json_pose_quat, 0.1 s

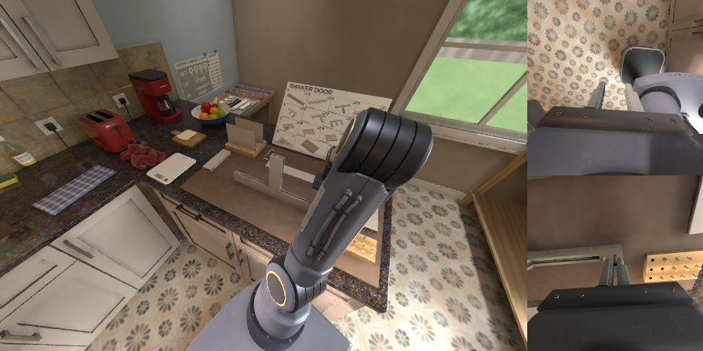R 152 -533 1021, 0 -1 -100, -97 -25 0, 6. L 200 329 1127, 0 0 -100, 0 -100 0, 36. Base. Head -46 45. Camera 26 -59 1593, 49 -51 -70, -72 -69 0
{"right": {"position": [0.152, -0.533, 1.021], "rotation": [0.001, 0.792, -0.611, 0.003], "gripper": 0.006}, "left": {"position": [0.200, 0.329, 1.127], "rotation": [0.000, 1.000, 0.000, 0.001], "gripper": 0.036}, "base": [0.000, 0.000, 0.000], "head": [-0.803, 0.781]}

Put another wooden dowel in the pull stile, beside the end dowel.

{"right": {"position": [0.154, -0.534, 1.011], "rotation": [0.002, 0.792, -0.611, 0.002], "gripper": 0.000}}
